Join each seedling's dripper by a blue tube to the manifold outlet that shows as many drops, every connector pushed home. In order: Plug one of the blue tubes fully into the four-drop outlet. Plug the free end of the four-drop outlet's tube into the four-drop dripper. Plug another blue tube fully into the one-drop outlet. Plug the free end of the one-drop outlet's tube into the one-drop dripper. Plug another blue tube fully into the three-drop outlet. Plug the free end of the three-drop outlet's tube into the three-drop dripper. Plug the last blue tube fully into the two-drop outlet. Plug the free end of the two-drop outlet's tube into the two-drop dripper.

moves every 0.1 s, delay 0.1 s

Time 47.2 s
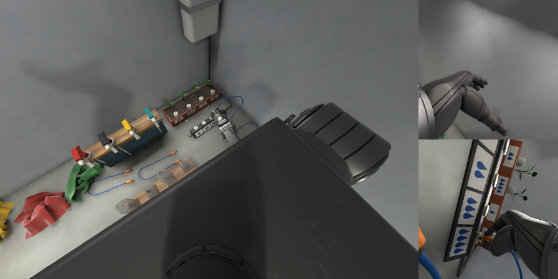C566 R516682381533548581408495540000t509532603i513551607m505538553r491536547l481535542e544624276 L389519276503531595600503496081t513510603i518411604m503411605r489410602l476412586e392538169 E466566

R503510500i511457469
R502510500
Rt510533479i510457470
hold
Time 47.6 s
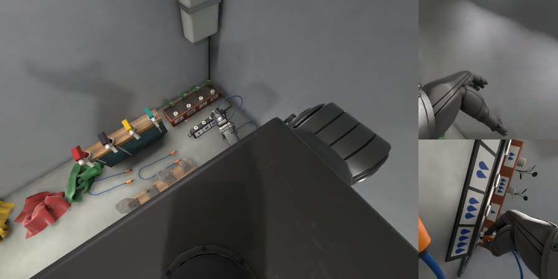C565 R516683381533547582408495540000t506534602i513552606m505538553r491536547l481535542e542624277 L389519276503531595600503496081t513510603i518411604m503411605r489410602l476412586e391538170 E466566

hold
hold
hold
hold
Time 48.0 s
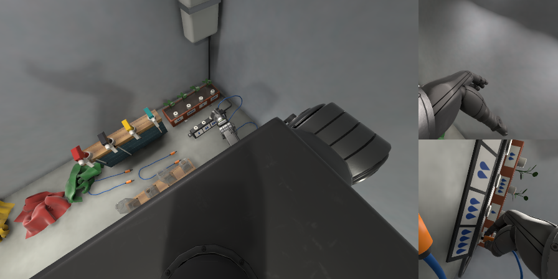C565 R516683381533548582408495540000t505534602i513552606m505538553r491536547l481535542e542624277 L389519276503531595600503496081t513510603i518411604m503411605r489410602l476412586e391538169 E466566

hold
R502502500
R502498500t510526487i508465481
R502497500t503509497i502487496
Rt499500500i500501500
Rt499499500i500501500
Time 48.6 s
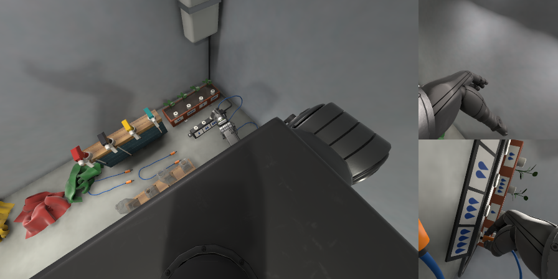C566 R516683380533548581408496540000t506533602i513552606m505538553r491536547l481535542e543624275 L389519276503531595600503496081t513510603i518411604m503411605r489410602l476412586e392538169 E466566

Rt499499499i500501499
Rt500498499i500501499
Rt501495500i500504499m500500501r500499501l500500501
Rt504490501i500506499m500501503l501498502
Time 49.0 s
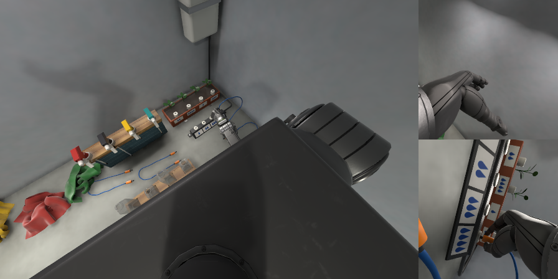C566 R516682380533548581408496540004t505530602i513555606m505538553r491536547l481535542e543624275 L389519276503531595600503496081t513510603i518411604m503411605r489410602l476412586e391538168 E466566

Rt505492502i500504499m500500504r500498505l500499503
Rt505495502i500501500m500500505r500499504l501499505
R501499500t503498501i500499500m500500504
R501497500t502499501m500499503r501499503
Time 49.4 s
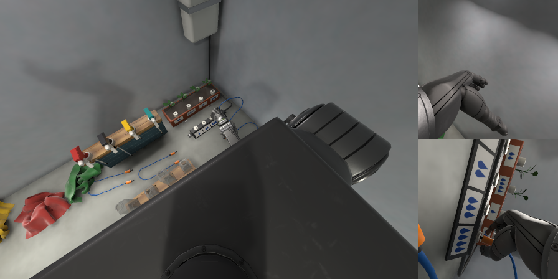C566 R516682380533548581408496540014t510522604i513560605m505538557r491534551l481533546e544624275 L389519276503531595600503496081t513510603i518411604m503411605r489410602l476412586e392538168 E466566

R500494500m500500502l500499502
R500489500i500499500r500499502l500500501
R500485501m500500502r500500502l500500502
R501486501494501503500
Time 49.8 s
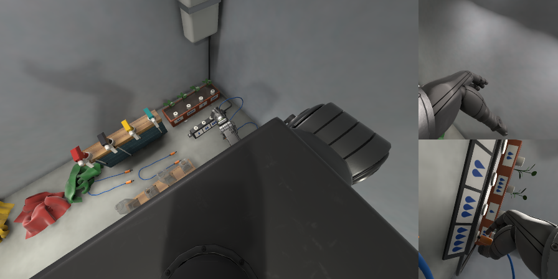C566 R516680380533549581408496540015t512521605i513559605m506538560r492533554l482533549e545624274 L389519276503531595600503496081t513510603i518411604m503411605r489410602l476412586e392538168 E466566

R501489502488501506500
R501492502482502508500m500499501
R502495502480501509500
R502495502479501510500
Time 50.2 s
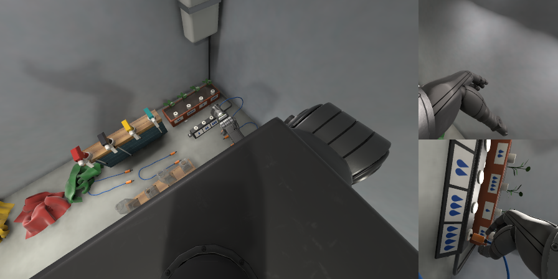C566 R516677381531561573409496542014t512521605i513558605m506537562r492533555l482533550e554623278 L389519276503531595600503496081t513510603i518411604m503411605r489410602l476412586e391538168 E466566

R502496502478501510500
R502495502478501510500
R503496502478501510500
R502495502478501510500
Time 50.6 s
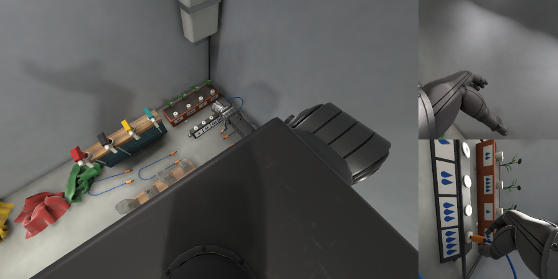C566 R516676381525578557410497544014t512521605i513558605m506536562r492533555l482533550e562620286 L389519276503531595600503496081t513510603i518411604m503411605r489410602l476412586e391538168 E466566

R502496502478501510500
R502496503478501509500
R503496503479501509500
R502495503480500509500
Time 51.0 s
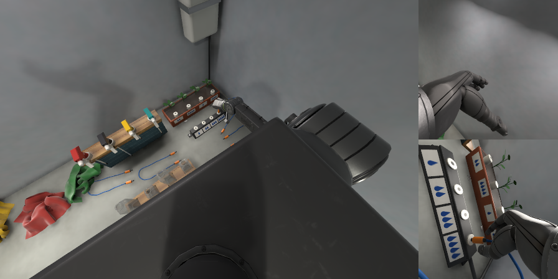C566 R516675381515593533411499546014t512521605i513558605m506536562r492533555l482533550e568614298 L389519276503531595600503496081t513510603i518411604m503411605r489410602l476412586e391538168 E466566

R502496503481500509500
R502497502485500507500
R501497501489500505500
hold
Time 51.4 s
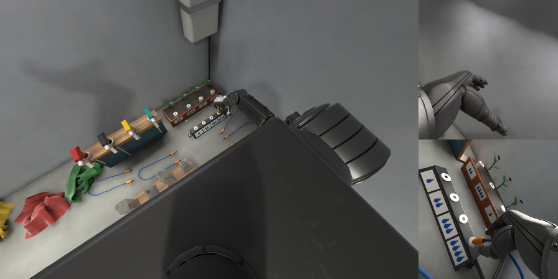C566 R516675381507599513411500546014t512521605i513558605m506536562r492533555l482533550e569611305 L389519276503531595600503496081t513510603i518411604m503411605r489410602l476412586e391538168 E466566

hold
hold
hold
hold
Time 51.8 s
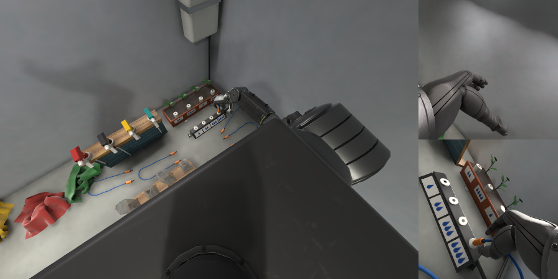C566 R516674381505599509411500546014t512521605i513558605m506536562r492533555l482533550e568610306 L389519276503531595600503496081t513510603i518411604m503411605r489410602l476412586e391538168 E466566

hold
R501501501t501501500i500498500
R502501503t501511498i501490498m500500499l500500499
Rt500502500i500499500m499500500l501500500
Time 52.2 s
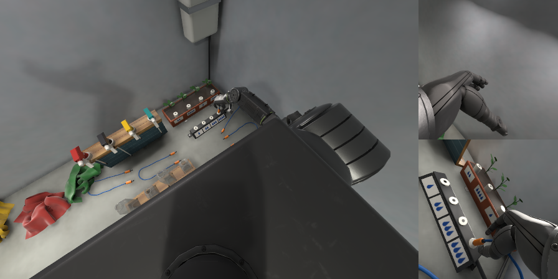C566 R516675382505599509411500546013t512521605i513557605m506536562r492533555l482533550e568610306 L389519276503531595600503496081t513510603i518411604m503411605r489410602l476412586e391538168 E466566

Rt501506499i501495499
Rt502517494i503484494m500500498r500501498l500500498
R501500499t500502500i500498500m501500500r500501500l499500500
Rt499493502i498506502m500500501
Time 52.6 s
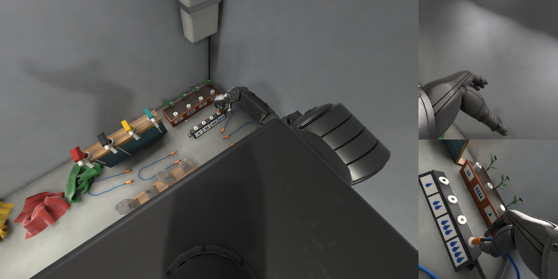C566 R516675382505599510411500546000t514532602i515546603m505536561r492534554l482533549e568610306 L389519276503531595600503496081t513510603i518411604m503411605r489410602l476412586e391538168 E466566

Rt499490502i498509503l500500501
Rt499494501
Rt500498500i500502500
hold
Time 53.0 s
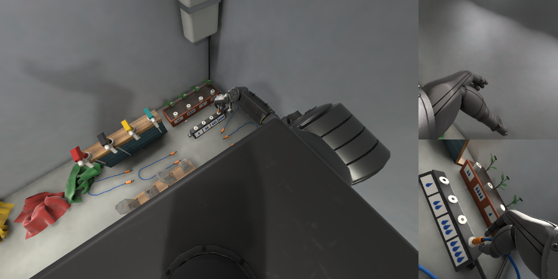C566 R516675382505599510411500546010t512523605i513555606m505536562r492534555l482533550e568610306 L389519276503531595600503496081t513510603i518411604m503411605r489410602l476412586e391538168 E466566

hold
Ri499500500
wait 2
R500499500
Rt500505500i501495500
hold
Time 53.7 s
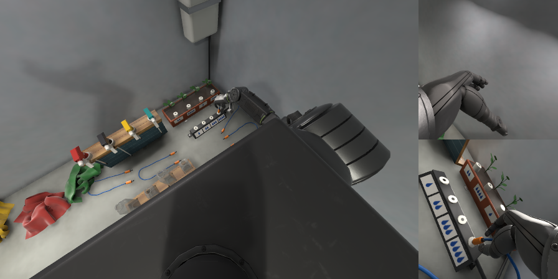C566 R516675382505599510411500546009t513524604i513555605m505536562r492534555l482533550e568610306 L389519276503531595600503496081t513510603i518411604m503411605r489410602l476412586e391538168 E466566

Ri501495500
Rt500504500i500495500
Rt500504500i500495500
Rt500504500i500495500
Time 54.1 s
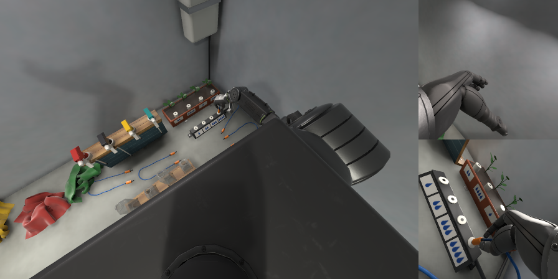C566 R516675382505599509411500546001t513529604i514549606m505536562r492534555l482533550e568610306 L389519276503531595600503496081t513510603i518411604m503411605r489410602l476412586e391538168 E466566

Rt500500499
Rt500506498i501493498m500500499
Rt500508498i501492497m500500497r500500498l500500498
Rl501500498
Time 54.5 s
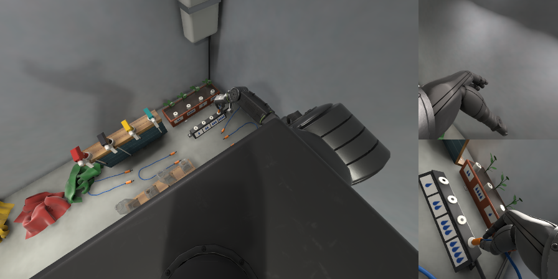C566 R516675382505599510411500546000t513530604i514546606m505536562r492534555l482533550e568610306 L389519276503531595600503496081t513510603i518411604m503411605r489410602l476412586e391538168 E466566

Rm500500497r500500498
Rm500500497r499500498l501500498
Rr499500498
Rm500500498r500500498l500500498
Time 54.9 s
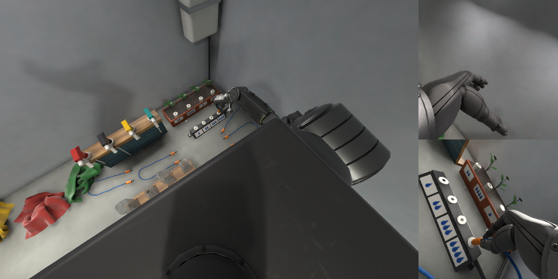C566 R516675382505599510411500546000t513531605i514546606m505537558r491534552l483533547e568610306 L389519276503531595600503496081t513510603i518411604m503411605r489410602l476412586e391538168 E466566

hold
hold
Rm500500499r500501499l500501499
R500501499
R500501498
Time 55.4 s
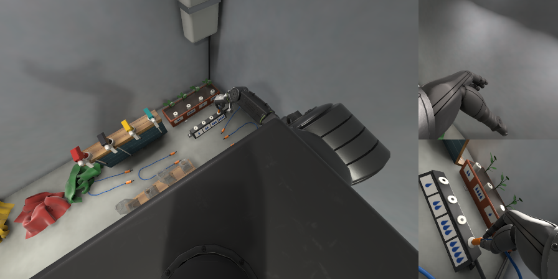C566 R516675382505599510411500546000t513531605i514546606m505537556r492535550l482534545e568610306 L389519276503531595600503496081t513510603i518411604m503411605r489410602l476412586e391538168 E466566

R500502497
R500504497
R500506498
R500507498
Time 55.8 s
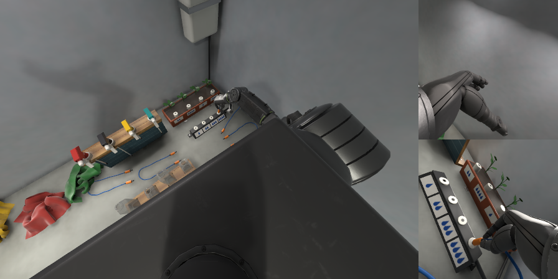C566 R516675382505599510411500546000t512531605i513546606m505537556r492535550l482534545e568610306 L389519276503531595600503496081t513510603i518411604m503411605r489410602l476412586e391538168 E466566

R501507499
hold
hold
hold
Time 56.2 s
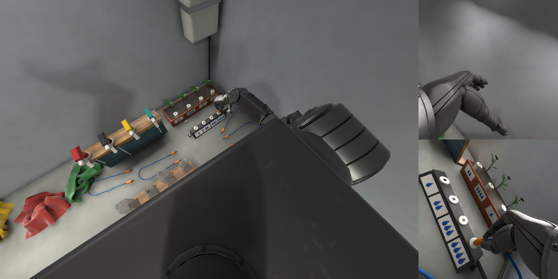C566 R516676382505599510411500546000t511531605i514546606m505537556r492535550l482534545e567611307 L389519276503531595600503496081t513510603i518411604m503411605r489410602l476412586e391538169 E466566

hold
hold
hold
hold
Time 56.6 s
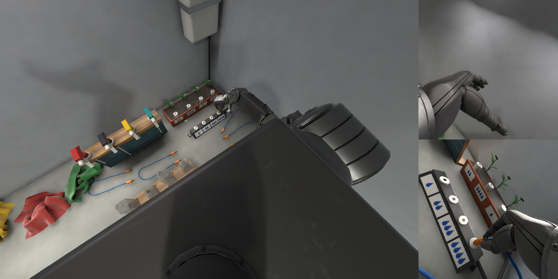C566 R516676382505599510411500546000t511531605i514546606m505537556r492535550l482534545e567611307 L389519276503531595600503496081t513510603i518411604m503411605r489410602l476412586e391538169 E466566

R501505498t502511496i502489496r500500499
R502507497t503514495i503486494m500501498l500501499
R502510497i503485494r500501498
R502513498m500500498l500501498
R502515498t502512496i499488495m500500498
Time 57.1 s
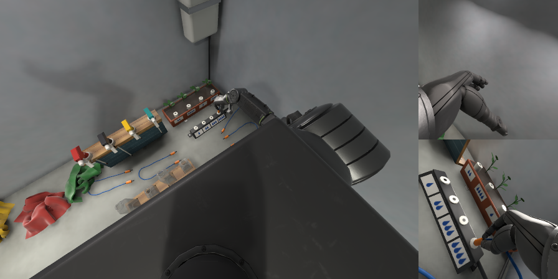C566 R516676382505599510411500546000t511531604i518544605m505538554r492536548l482535544e567611307 L389519276503531595600503496081t513510603i518411604m503411605r489410602l476412586e391538169 E466566

R503516498t503509497i497492497m500500499
Rt504511497i498490496l500499500
hold
Rt505514496i502488495
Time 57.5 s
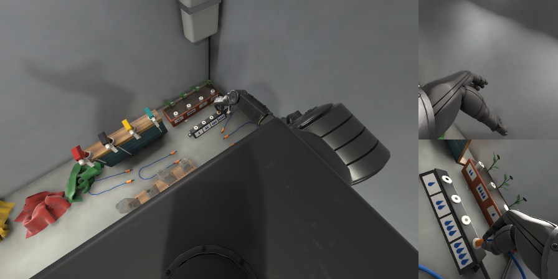C565 R516678382505599510411499546000t508531604i514544605m505538553r492536548l482535543e567611307 L389519276503530595600503496081t513510603i518411604m503411605r489410602l476412586e392538170 E466566

R503511501
hold
hold
hold
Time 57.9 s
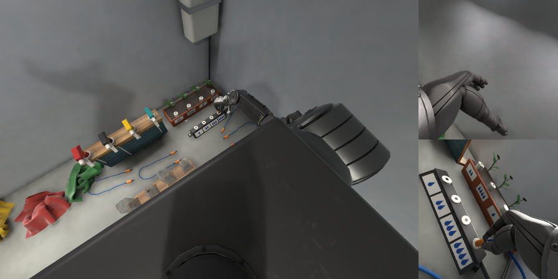C565 R516678382505599510411499546000t508531604i514544605m505538553r492536548l482534543e566611308 L389519276503530595600503496081t513510603i518411604m503411605r489410602l476412586e392538170 E466566

hold
R504507501
R504502501
R504499501
R503497501i502487495r499500499l500501500
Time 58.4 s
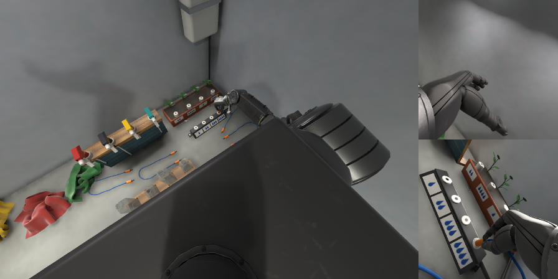C566 R516677382505599510411500546000t509531604i514545605m505538553r492536548l482534543e567611306 L389519276503531595600503496081t513510603i518411604m503411605r489410602l476412586e392538169 E466566

R503497501t504508497i501494497m500500502r500499501l500500501
R503497500t504496500i500506500m500498504l501499504
Rt503488500i499515500m500499508r500499504
Rt503487500i499515500r500499504l501499505
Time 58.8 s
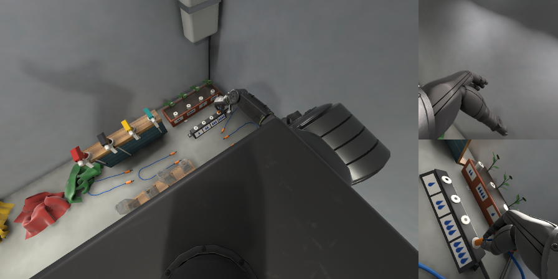C566 R516677381505599509411500546000t511529604i514548605m505536556r492535549l482534545e567611306 L389519276503531595600503496081t513510603i518411604m503411605r489410602l476412586e392538168 E466566

Rt501490500
Rt500496500i499504500m500500503l500499502
Rm500500503r500500502l500500501
Rl500500501
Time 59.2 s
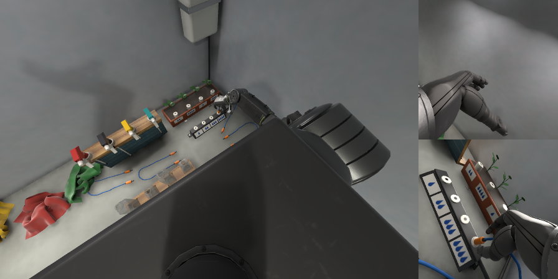C566 R516676381505599510411500546018t513518604i512561605m505536562r492534553l482533549e568611306 L389519276503531595600503496081t513510603i518411604m503411605r489410602l476412586e391538168 E466566

Ri500499500m500501502r500500502
Rm500501501
R500497499r500500501
R500493499
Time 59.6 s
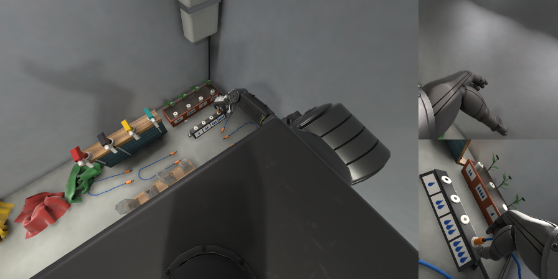C566 R516676381505599510411500546018t513518604i512561605m505536563r492534555l482533550e568611306 L389519276503531595600503496081t513510603i518411604m503411605r489410602l476412586e391538168 E466566

R500486499
R500479498m500500499e506499497
R500475498
R500475497
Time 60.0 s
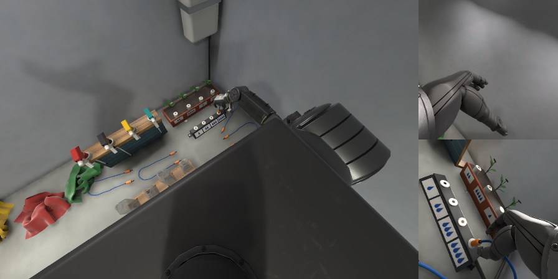C566 R516671381505599510411500546018t513518604i512561605m505537563r492534555l482533550e570610305 L389519276503531595600503496081t513510603i518411604m503411605r489410602l476412586e391538168 E466566

R500481498
R500486499
hold
R500496499
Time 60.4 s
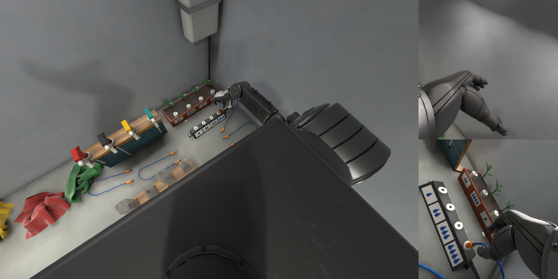C566 R516665380505599510411500546018t513518604i512560605m505537562r492534555l482533550e572609305 L389519276503531595600503496081t513510603i518411604m503411605r489410602l476412586e391538168 E466566

hold
hold
hold
hold
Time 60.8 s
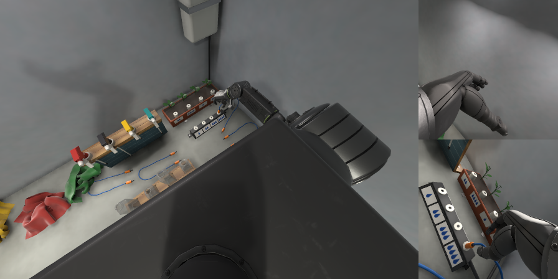C566 R516665380505599510411500546018t513518604i512560605m505537562r492534555l482533550e572609304 L389519276503531595600503496081t513510603i518411604m503411605r489410602l476412586e391538168 E466566

hold
R502500497498500502500
R504500494495500503500
R508501489490500505500
R510501485486500507500
